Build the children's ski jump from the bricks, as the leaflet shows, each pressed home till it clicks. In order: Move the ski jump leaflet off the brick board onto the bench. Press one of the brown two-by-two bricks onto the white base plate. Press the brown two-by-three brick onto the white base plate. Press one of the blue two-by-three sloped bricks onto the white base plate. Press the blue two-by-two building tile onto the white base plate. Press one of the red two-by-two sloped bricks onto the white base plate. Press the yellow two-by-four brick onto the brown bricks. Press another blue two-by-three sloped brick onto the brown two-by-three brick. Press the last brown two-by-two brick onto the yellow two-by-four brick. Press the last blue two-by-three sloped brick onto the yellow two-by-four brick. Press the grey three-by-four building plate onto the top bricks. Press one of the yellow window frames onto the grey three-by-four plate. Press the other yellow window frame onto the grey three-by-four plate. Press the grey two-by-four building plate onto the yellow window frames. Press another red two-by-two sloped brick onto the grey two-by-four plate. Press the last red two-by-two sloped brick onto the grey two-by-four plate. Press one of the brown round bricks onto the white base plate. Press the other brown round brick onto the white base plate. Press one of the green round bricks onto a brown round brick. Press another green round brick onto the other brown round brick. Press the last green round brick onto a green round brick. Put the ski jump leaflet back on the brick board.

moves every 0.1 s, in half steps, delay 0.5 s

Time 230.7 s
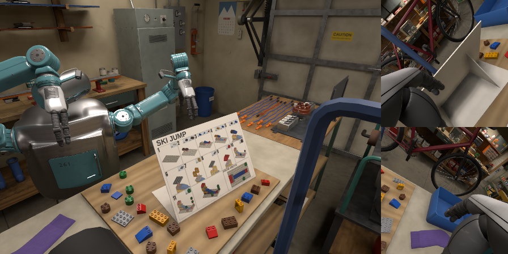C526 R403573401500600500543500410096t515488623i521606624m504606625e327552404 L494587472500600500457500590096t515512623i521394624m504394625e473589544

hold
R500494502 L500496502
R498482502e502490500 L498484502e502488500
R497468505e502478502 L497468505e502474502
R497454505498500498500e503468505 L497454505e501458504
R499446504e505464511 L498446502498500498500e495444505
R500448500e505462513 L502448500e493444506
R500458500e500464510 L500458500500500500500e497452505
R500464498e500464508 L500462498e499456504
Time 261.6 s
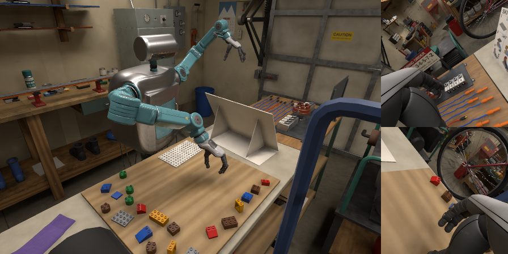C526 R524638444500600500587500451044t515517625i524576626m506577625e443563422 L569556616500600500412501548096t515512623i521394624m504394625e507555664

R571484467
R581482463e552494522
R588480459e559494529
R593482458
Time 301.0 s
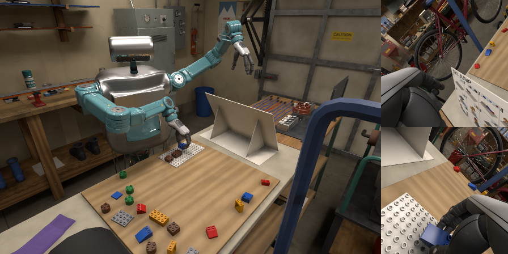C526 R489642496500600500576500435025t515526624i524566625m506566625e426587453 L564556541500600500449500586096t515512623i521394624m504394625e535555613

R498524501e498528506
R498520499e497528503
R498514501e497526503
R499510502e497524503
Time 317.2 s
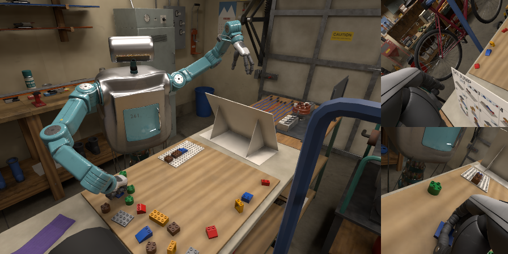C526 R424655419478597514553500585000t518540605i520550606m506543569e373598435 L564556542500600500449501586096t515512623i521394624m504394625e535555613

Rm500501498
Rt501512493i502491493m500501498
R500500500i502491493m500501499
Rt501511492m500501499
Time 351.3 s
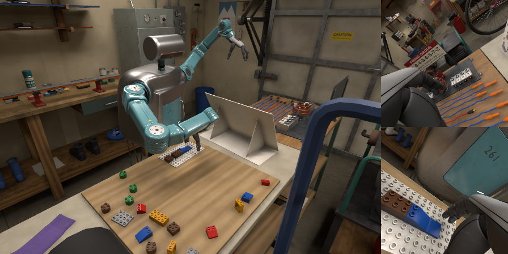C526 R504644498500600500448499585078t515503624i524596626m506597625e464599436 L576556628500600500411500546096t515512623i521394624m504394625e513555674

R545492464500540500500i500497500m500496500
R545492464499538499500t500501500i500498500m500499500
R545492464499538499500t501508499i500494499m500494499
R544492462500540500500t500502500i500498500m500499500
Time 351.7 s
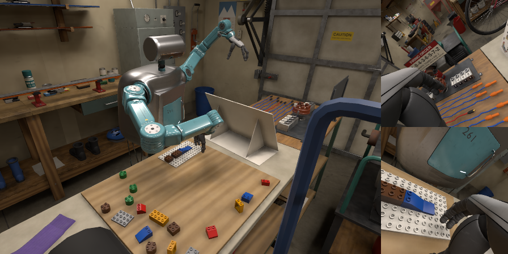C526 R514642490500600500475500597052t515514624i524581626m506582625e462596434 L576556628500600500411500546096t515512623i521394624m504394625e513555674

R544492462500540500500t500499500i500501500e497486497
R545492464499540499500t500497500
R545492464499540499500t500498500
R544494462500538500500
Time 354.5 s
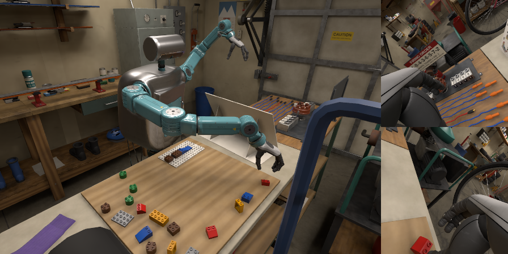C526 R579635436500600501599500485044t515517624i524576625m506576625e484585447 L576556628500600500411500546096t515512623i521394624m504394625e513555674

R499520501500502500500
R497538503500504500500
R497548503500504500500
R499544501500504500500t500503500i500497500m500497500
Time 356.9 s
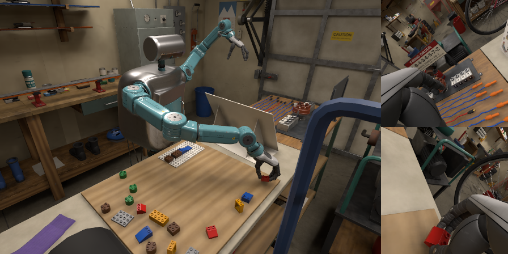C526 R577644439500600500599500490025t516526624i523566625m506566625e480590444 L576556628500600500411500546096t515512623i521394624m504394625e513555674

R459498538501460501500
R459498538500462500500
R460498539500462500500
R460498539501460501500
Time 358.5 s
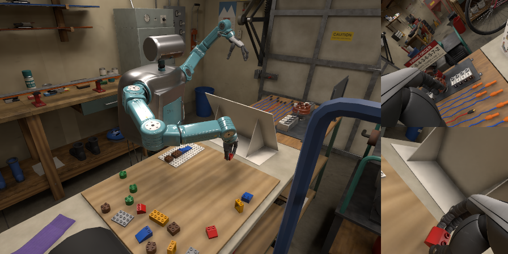C526 R542640472500600500550500586025t516526624i523566625m506566625e464594434 L576556628500600500411500546096t515512623i521394624m504394625e513555674

R459500538499460501500
R460500539500460500500
R460498539501462501500
R460498539501462501500
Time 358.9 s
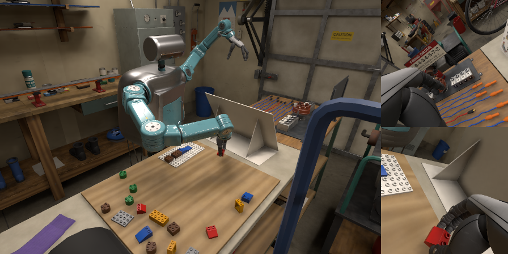C526 R534640480501600500523500597025t516526624i523566625m506566625e464594434 L576556628500600500411500546096t515512623i521394624m504394625e513555674

R460500537500462500500
R460500537500462500500e517498509
R460500539500460500500e518496511
R460500539500460500500
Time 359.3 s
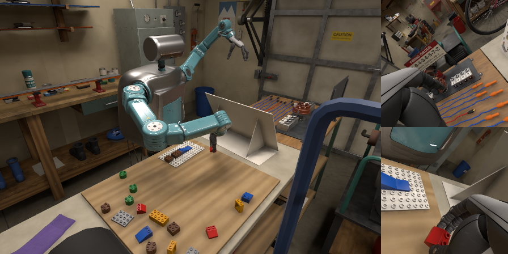C526 R525640488500600500495500600025t516526624i523566625m506566625e466595436 L576556628500600500411500546096t515512623i521394624m504394625e513555674

R459502538501462501500
R460502537500462503500
R460504537499462501500
R465506535500464500500
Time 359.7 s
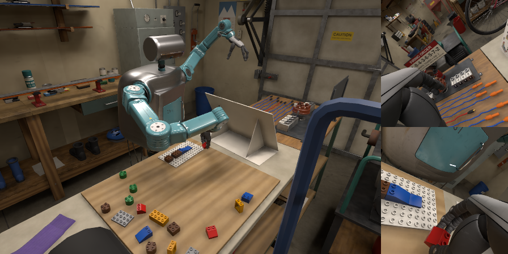C526 R517640496500600500467500594025t516526624i523566625m506566625e469595437 L576556628500600500411500546096t515512623i521394624m504394625e513555674

R469510531500470500500
R476514522500478500500
R485520514501486501500
R493520507
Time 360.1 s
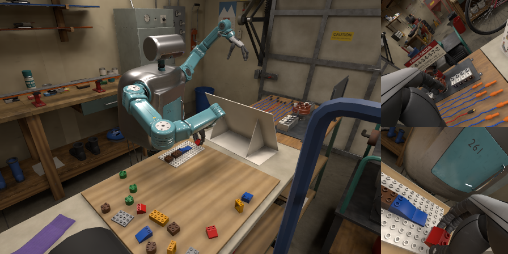C526 R508640504500600500441500581025t516526624i523566625m506566625e474597441 L576556628500600500411500546096t515512623i521394624m504394625e513555674

R497512503500498500500
hold
Rt502535486m499482492
hold
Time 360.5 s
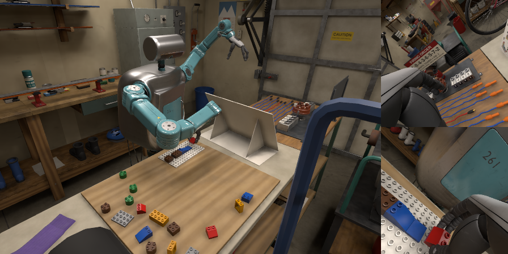C526 R502643510500600500426500568025t516526624i523566625m506566625e477599444 L576556628500600500411500546096t515512623i521394624m504394625e513555674

hold
R503506500500498500500
R503512503501496501500
R501516504
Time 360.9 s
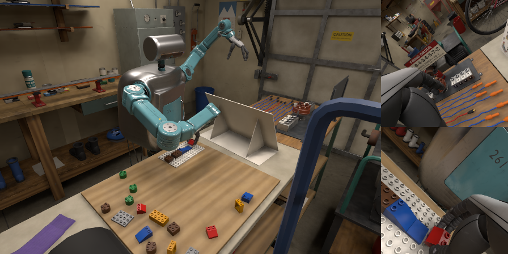C526 R502645511500600500425500566025t516526624i523566625m506566625e477600444 L576556628500600500411500546096t515512623i521394624m504394625e513555674

R500514503e500500500
R499510501
R500506500
R497504497
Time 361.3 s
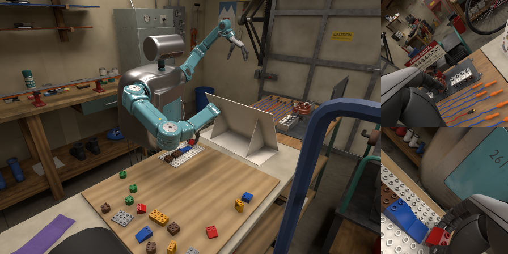C526 R502646511500600500424500566025t515526624i523566625m506566625e477601445 L576556628500600500411500546096t515512623i521394624m504394625e513555674

R497502494
R500502494
R503502494
R503502500
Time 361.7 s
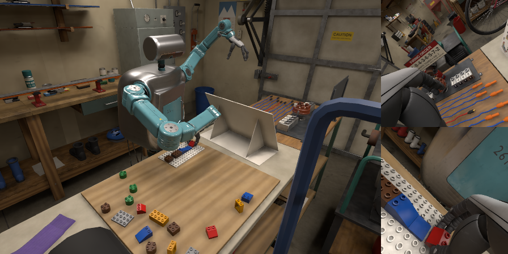C526 R502648511499600501424499565025t515526624i523566625m506566625e477601445 L576556628500600500411500546096t515512623i521394624m504394625e513555674

R500502506
R498502504
R497502497
R500504497
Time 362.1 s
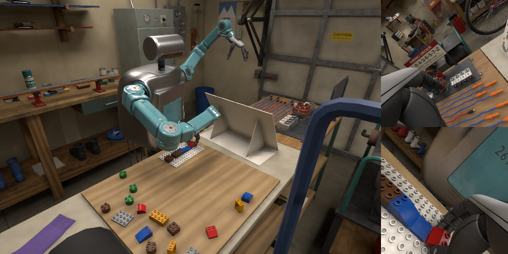C526 R502648510499600501424499565025t514526624i523566625m506566625e477601445 L576556628500600500411500546096t515512623i521394624m504394625e513555674

R504504499
R504506499t505535486i499482494
R501508499
R500508500
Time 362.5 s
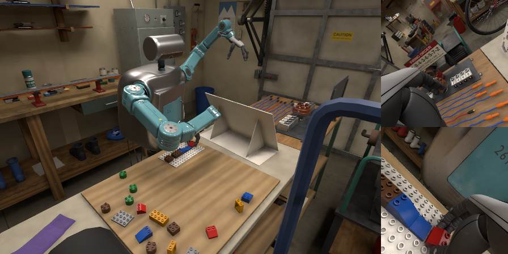C526 R502648511499600501424499565025t514526624i523566625m506566625e477601445 L576556628500600500411500546096t515512623i521394624m504394625e513555674

hold
hold
R499502499
R499496499
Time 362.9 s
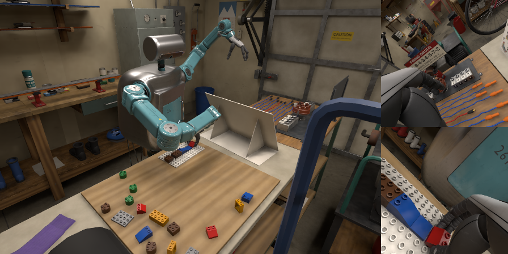C526 R502648511499600501424499565025t515526624i525566625m506566625e477601445 L576556628500600500411500546096t515512623i521394624m504394625e513555674

R499496501501502499500
R498498504502504496500
R498502504
R499504501500502500500
R500504497
R499502493
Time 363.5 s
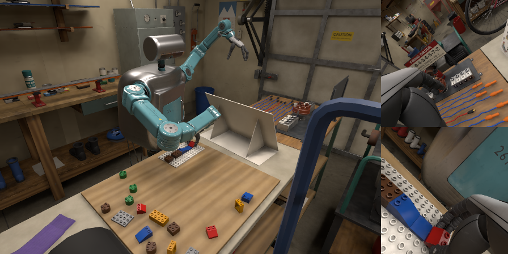C526 R502648511500600501424499565025t515526624i525566625m506566625e477601445 L576556628500600500411500546096t515512623i521394624m504394625e513555674

R500502494
R503502497
R504502502
R501502504
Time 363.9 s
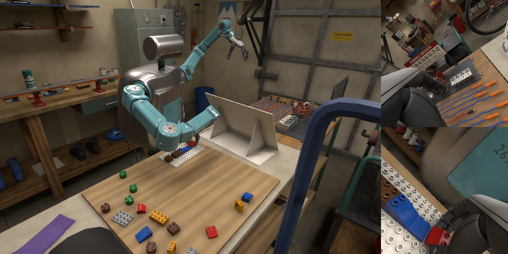C526 R502648511501600501425500567025t515526624i525566625m506566625e476601444 L576556628500600500411500546096t515512623i521394624m504394625e513555674

R499502501
R499502499
R501502499
R503502500
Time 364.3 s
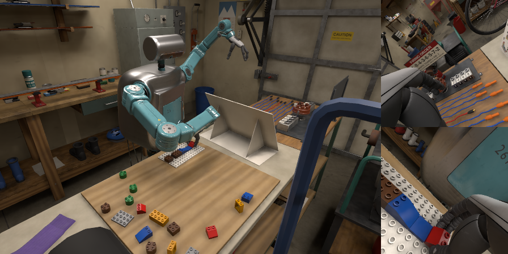C526 R502649511500600501425500567025t515526624i525566625m506566625e476601444 L576556628500600500411500546096t515512623i521394624m504394625e513555674

R503504500
R503506500
hold
R500506500
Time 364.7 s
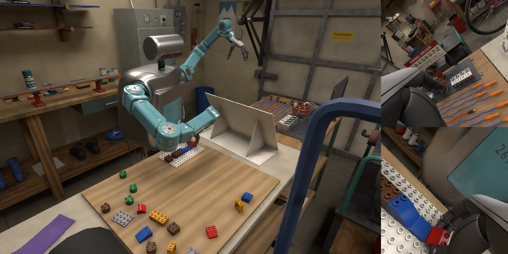C526 R502649511500600501425500567025t516526624i525566625m506566625e476602444 L576556628500600500411500546096t515512623i521394624m504394625e513555674

hold
hold
R503502500t502519495i498491498m500491497
R503500500t500501500i500499500m500499500
Rt500499500i500501500m500501500
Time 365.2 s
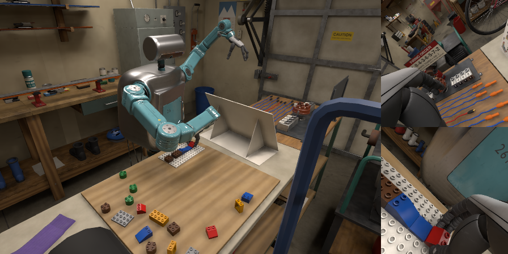C526 R502649511500600501425499567025t516526624i525566625m506566625e476602444 L576556628500600500411500546096t515512623i521394624m504394625e513555674

Rt500499500i500501500m500501500
Rt500498500i500502500m500501500
R500500500t500498500i500502500m500502500
Rt500494500i500506500m500506500
Rt500496500i499505500m500506499
Ri499503500m500503500
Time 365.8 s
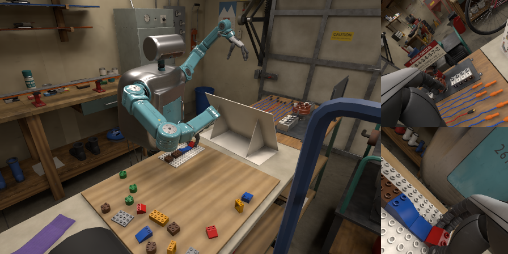C526 R502649511500600501425500567030t516524624i525569625m507569626e476602444 L576556628500600500411500546096t515512623i521394624m504394625e513555674

hold
R500488500
R500474500499500501500t499503500i500497500m500498500
R500470500t499506500i500494500m500494500
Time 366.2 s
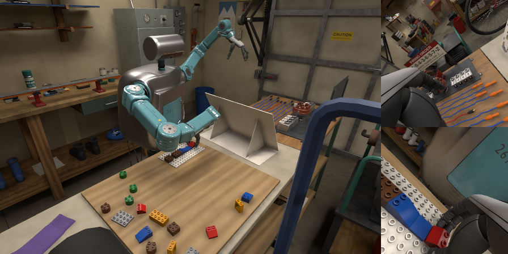C526 R502649511501600501425500567039t516520624i525573626m507574625e476602444 L576556628500600500411500546096t515512623i521394624m504394625e513555674

R500472500499500501500
R500482497t500505500i500494500m500494500
R499494496t500504500i500494500m500494500
R497500494t500504500i500494500m500494500
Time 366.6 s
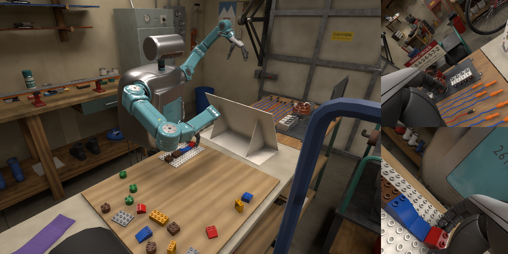C526 R502646510500600501426500567039t515520624i524574626m507574626e477600444 L576556628500600500411500546096t515512623i521394624m504394625e513555674

R496500493t500504500i500494500m500494500
R498500491t500504500i500494500m500494500
R499502493t500504500i500494500m500494500
R499506496t500504500i500494500m500494500
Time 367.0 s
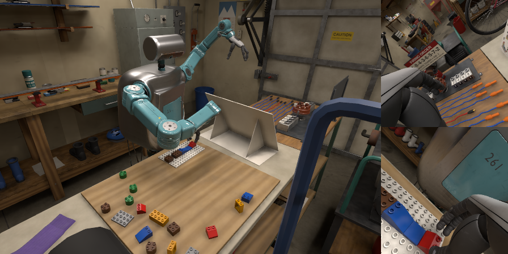C526 R502642510500600500426500567024t515527624i524565626m507565626e477599444 L576556628500600500411500546096t515512623i521394624m504394625e513555674

R499512499t500505500i500494500m500494500
R500516500t500505500i500494500m500494500
R500518500t500505500m500496500e500502500
R500520500t500505500i499497499
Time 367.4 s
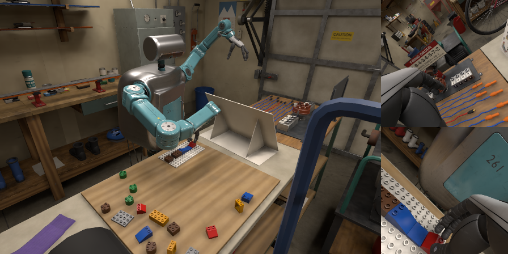C526 R501642509500600500425500567013t515531624i524559626m507559626e476599443 L576556628500600500411500546096t515512623i521394624m504394625e513555674

R501518499t500503500m500502501
R501518499t500507497i499496498m500499500
Rt500508497i499496499
Rt501510497
